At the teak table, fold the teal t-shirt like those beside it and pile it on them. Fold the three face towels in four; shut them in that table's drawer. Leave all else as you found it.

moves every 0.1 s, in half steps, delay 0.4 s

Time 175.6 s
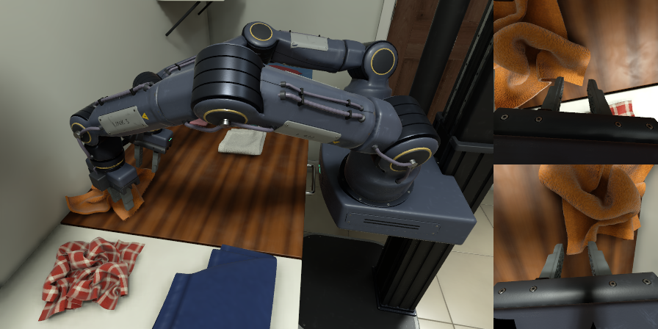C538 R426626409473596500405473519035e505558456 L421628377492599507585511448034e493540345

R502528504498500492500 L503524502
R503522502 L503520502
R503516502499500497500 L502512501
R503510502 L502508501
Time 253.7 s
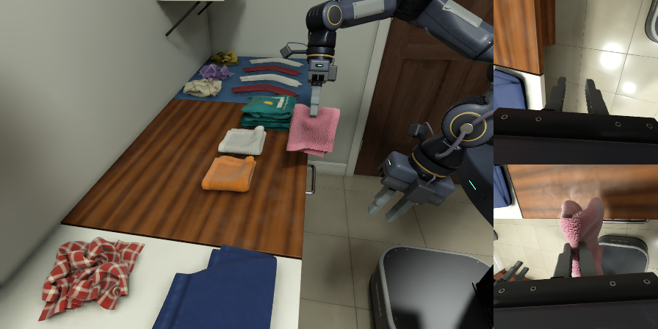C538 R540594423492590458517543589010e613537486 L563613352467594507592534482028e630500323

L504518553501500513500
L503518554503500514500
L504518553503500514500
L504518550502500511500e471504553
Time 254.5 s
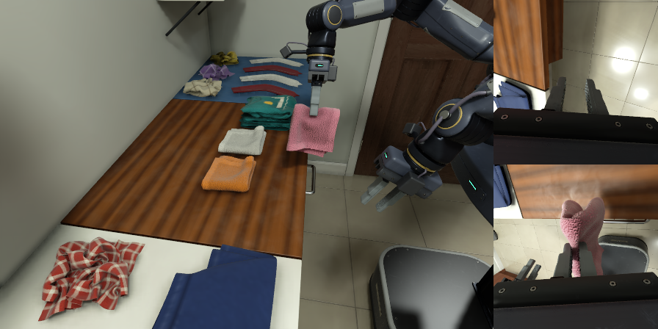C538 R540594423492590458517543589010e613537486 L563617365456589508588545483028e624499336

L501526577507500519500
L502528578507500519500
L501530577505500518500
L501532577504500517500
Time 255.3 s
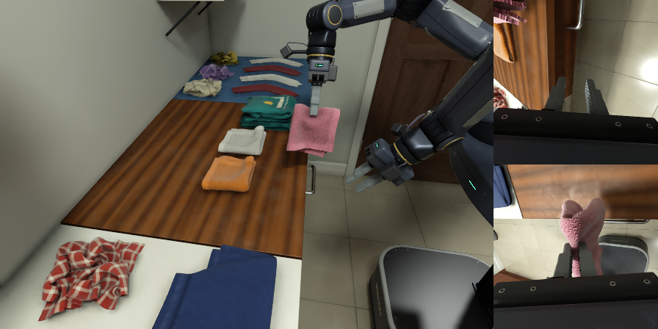C538 R540594423492590458517543589010e613537486 L563630395436576512574565486028e599515353

L494530558501500513500
L491530554502500511500
L489530550503500509500
L489526543502500508500
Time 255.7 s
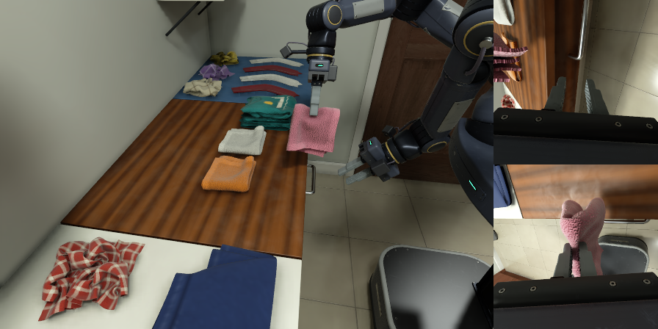C538 R540594423492590458517543589010e613537486 L563637412427567514566574488028e592528371

L490522534500500507500
L496510517
hold
L501498498
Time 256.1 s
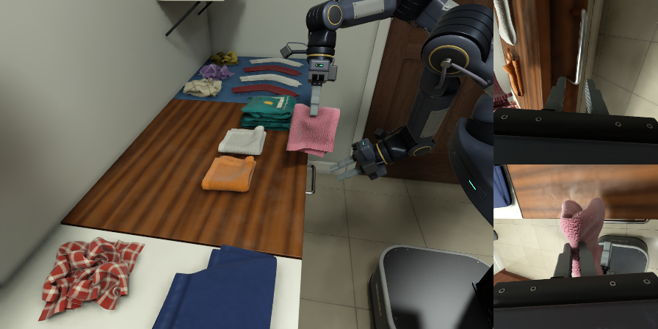C538 R540594423492590458517543589010e613537486 L560644424421560515559580489028e590539384

hold
hold
hold
L501498498
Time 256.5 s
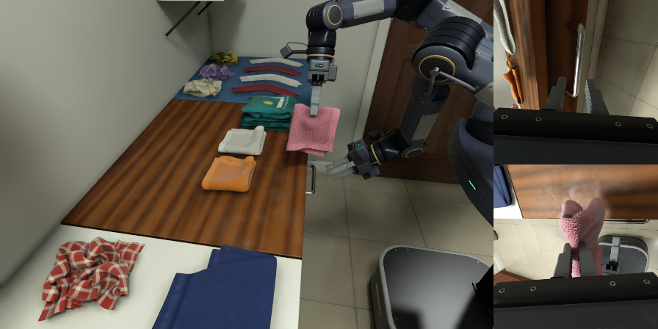C538 R540594423492590458517543589010e613537486 L559647429420558514557582489028e590544388

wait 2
L501498498
L496502500499500497500
L482512505498500489500
L467522510497500479500
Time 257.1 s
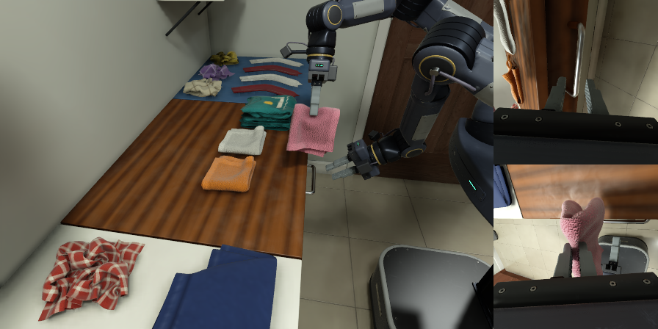C538 R540594423492590458517543589010e613537486 L559647429420558515557582489028e590544388

L457530511496500473500
L455538511496502473500
L459542509497502479500
L468536506497500486500
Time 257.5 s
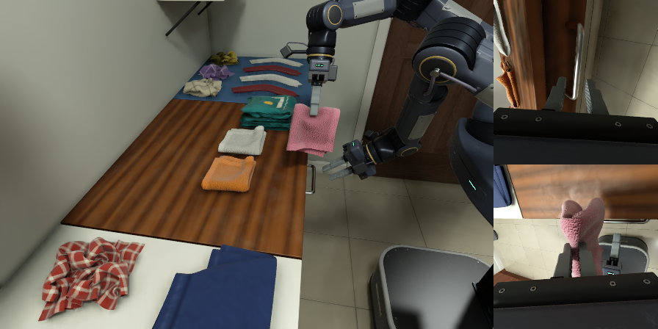C538 R540594423492590458517543589010e613537486 L556649430423562514561578488028e590544387

L484520502500500493500
hold
hold
L503496499500500500472
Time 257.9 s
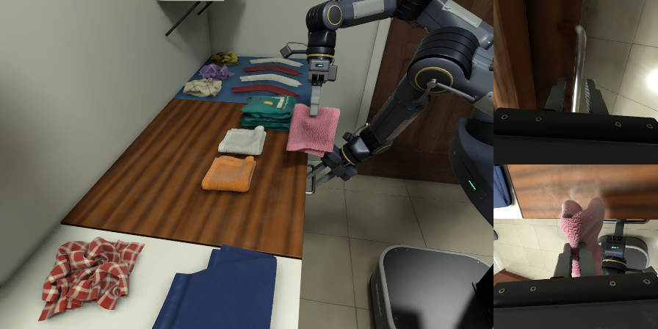C538 R540594423492590458517543589010e613537486 L546658432435575512574566486028e587547383

hold
hold
hold
hold
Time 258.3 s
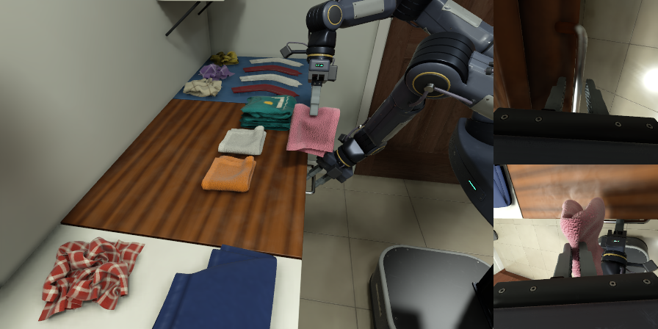C538 R540594423492590458517543589010e613537487 L545660432437577512575564486028e586549383

hold
hold
hold
hold
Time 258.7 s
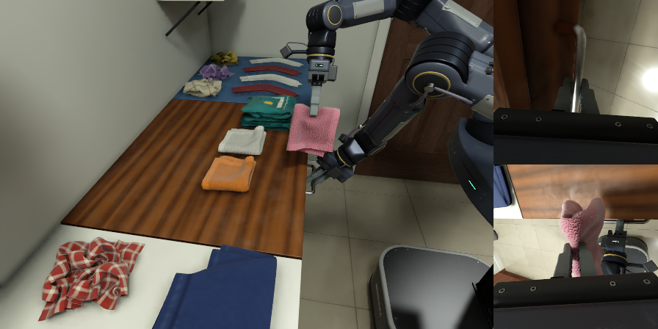C538 R540594423492590458517543589010e613537486 L545660432437577512576564486011e586549383

hold
L503498499
L507498497
L514498497
L520498494
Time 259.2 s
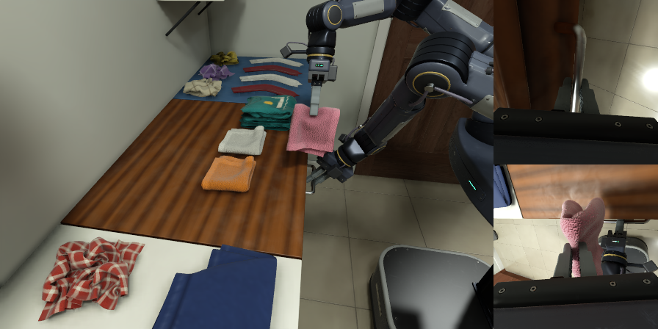C538 R540594423492590458517543589010e613537486 L545660432437577512576564486012e586549383

L529498492499500497500
L533498493
L539498492499500494500
L541498491
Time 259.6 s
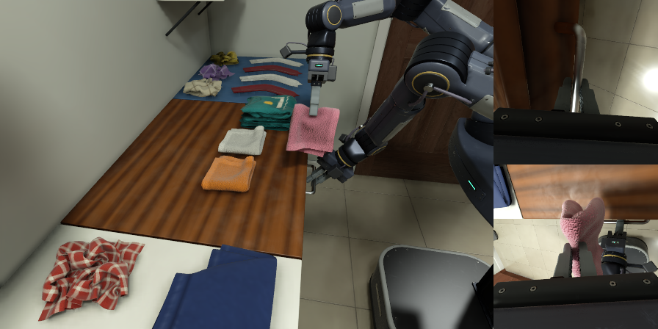C538 R540594423492590458517543589010e613537487 L546660432437577512575564486012e586548383

L530498493498500496500
hold
L509498497
hold
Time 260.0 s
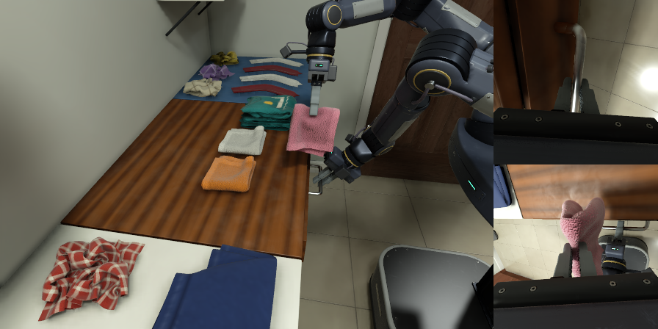C538 R540594423492590458517543589010e613537487 L551660431439578512577563486012e586547383

L512498496
L531498492499500497500
L551498488499500494500
L565498485498500492500
L569498485498500492500
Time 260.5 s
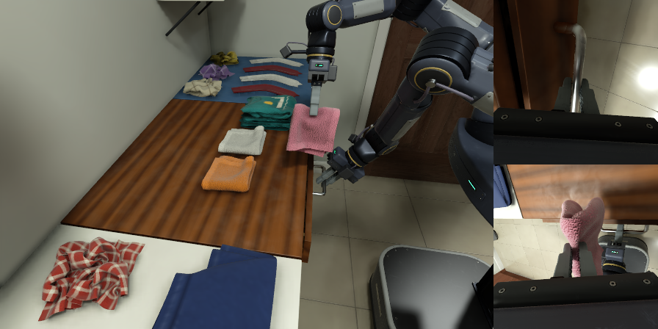C538 R540594423492590458517543589010e613537487 L553660431439578511577562485012e587547383

L575498484498500492500
L576498482498500492500
L577498483498500492500
L578498482498500492500
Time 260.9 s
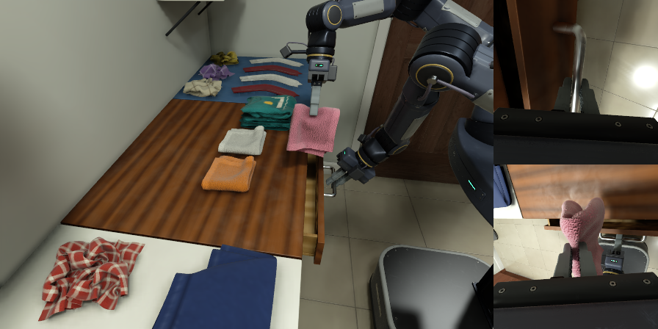C538 R540594423492590458517543589010e613537487 L563660429442580511579559485012e587545384

L574498481497500491500
L567500484497500491500
L560500484498500492500
L552500486498500492500
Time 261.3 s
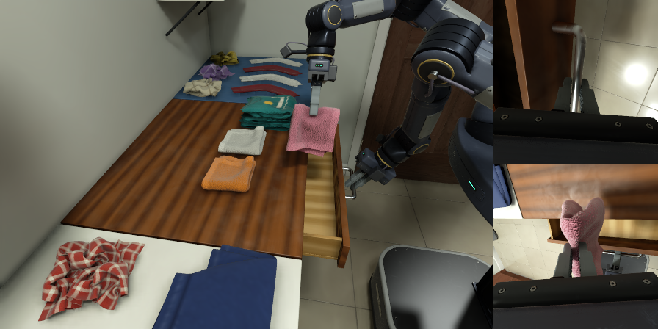C538 R540594423492590458517543589010e613537487 L579660426446584510582555485012e589544387

L534498488
hold
hold
hold
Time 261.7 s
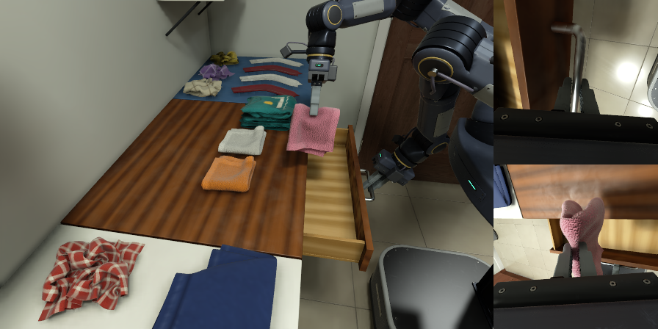C538 R540594423492590458517543589010e613537487 L590660424450586510584551484012e591543388

L527500491498500496500
L547500490499500494500
L558500487497500493500
L554500487497500493500
L545500489499500494500
